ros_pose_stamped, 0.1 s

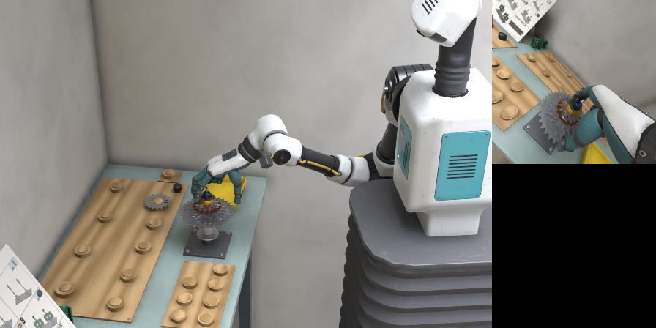R 449 -298 142, 17 1 -98, 98 1 17, 90, tips 15 -5 124, 24 100 125, 6 99 126, -10 40 66, -22 39 59. Base. Camera 495 1291 1208, -6 -85 -52, -100 7 0
pose: {position: {x: 0.4490, y: -0.2981, z: 0.1416}, orientation: {x: 0.700, y: 0.709, z: 0.063, w: 0.060}}
gripper: {position: 0.0898}
thumb: {thumb_x: 0.0148, thumb_y: -0.0053, thumb_z: 0.1245}
index: {index_x: 0.0240, index_y: 0.0996, index_z: 0.1254}
middle: {middle_x: 0.0063, middle_y: 0.0995, middle_z: 0.1256}
ring: {ring_x: -0.0102, ring_y: 0.0400, ring_z: 0.0663}
little: {little_x: -0.0215, little_y: 0.0390, little_z: 0.0592}
base: {forward: 0.0000, left: 0.0000, turn_left: 0.000}

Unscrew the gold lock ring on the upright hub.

pose: {position: {x: 0.4489, y: -0.2979, z: 0.1414}, orientation: {x: 0.700, y: 0.709, z: 0.061, w: 0.062}}
gripper: {position: 0.0903}
thumb: {thumb_x: 0.0147, thumb_y: -0.0053, thumb_z: 0.1244}
index: {index_x: 0.0239, index_y: 0.0994, index_z: 0.1254}
middle: {middle_x: 0.0064, middle_y: 0.0997, middle_z: 0.1256}
ring: {ring_x: -0.0100, ring_y: 0.0402, ring_z: 0.0654}
little: {little_x: -0.0207, little_y: 0.0391, little_z: 0.0589}
base: {forward: 0.0002, left: -0.0001, turn_left: 0.000}
